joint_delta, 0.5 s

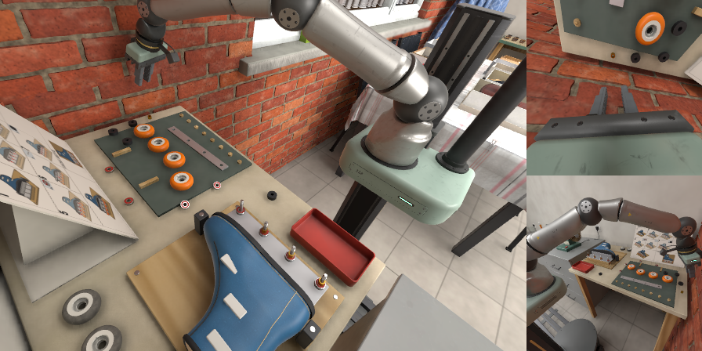R joints 46 61 -31 53 29 50 -1, 424 -671 140, 12 -35 -93, 94 33 0, 25. Torso joints 525. Base. Camera 761 102 526, -59 -43 -69, -69 71 14

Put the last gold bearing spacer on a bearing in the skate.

R498556506516532434483500 B500500500
